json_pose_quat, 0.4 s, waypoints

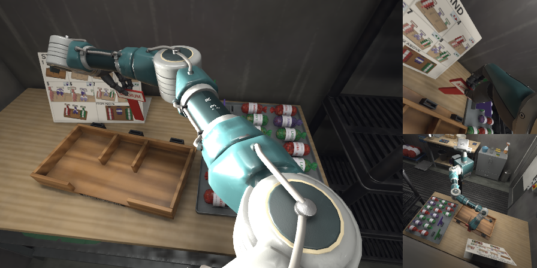R 654 -396 1052, -30 -18 -94, 36 -93 6, 1, tips 15 39 124, 23 55 125, 6 55 125, -10 43 56, -22 42 51. Base. Head -55 48. Camera 99 -69 1476, 38 -55 -75, -82 -57 0
{"arm": {"position": [0.654, -0.396, 1.052], "rotation": [0.061, 0.968, 0.177, -0.168], "gripper": 0.001, "thumb": [0.015, 0.039, 0.124], "index": [0.023, 0.055, 0.125], "middle": [0.006, 0.055, 0.125], "ring": [-0.010, 0.043, 0.056], "little": [-0.022, 0.042, 0.051]}, "base": [0.000, 0.000, 0.000], "head": [-0.960, 0.838]}

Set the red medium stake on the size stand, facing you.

{"arm": {"gripper": 0.000, "thumb": [0.017, 0.059, 0.115], "index": [0.021, 0.044, 0.121], "middle": [0.005, 0.045, 0.120], "ring": [-0.011, 0.043, 0.056]}, "base": [0.081, 0.043, -0.007], "head": [-0.958, 0.837]}
